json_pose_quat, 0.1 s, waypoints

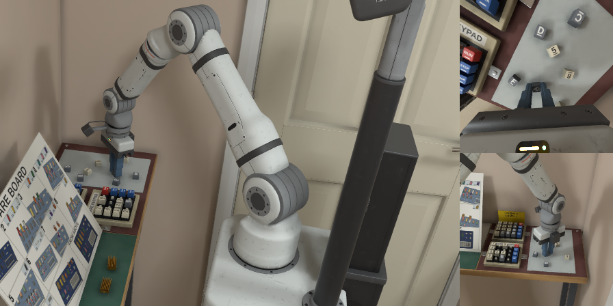R 499 -322 16, 0 0 -100, 68 -74 0, 17. Base. Camera 120 1109 977, 4 -86 -51, -98 -12 13
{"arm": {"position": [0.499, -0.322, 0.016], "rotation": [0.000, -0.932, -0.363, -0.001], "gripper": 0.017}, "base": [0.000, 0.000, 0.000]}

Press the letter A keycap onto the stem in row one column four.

{"arm": {"position": [0.498, -0.322, 0.015], "rotation": [0.000, -0.930, -0.367, -0.001], "gripper": 0.000}, "base": [0.001, 0.000, 0.000]}
